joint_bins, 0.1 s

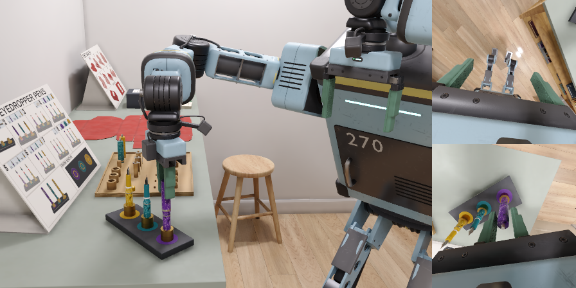R joints -45 136 71 91 102 -83 -118, 555 -269 137, -1 0 -100, 30 95 0, 27. L joints 148 21 -82 108 -58 98 -89, 363 41 326, 0 0 -100, 0 -100 0, 110. Torso joints 384. Base. Camera 1083 393 526, -68 -66 -32, -71 71 2

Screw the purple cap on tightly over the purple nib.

128 129 128 127 128 127 90 62 128 128 128 128 128 128 128 255 128 128 128 128
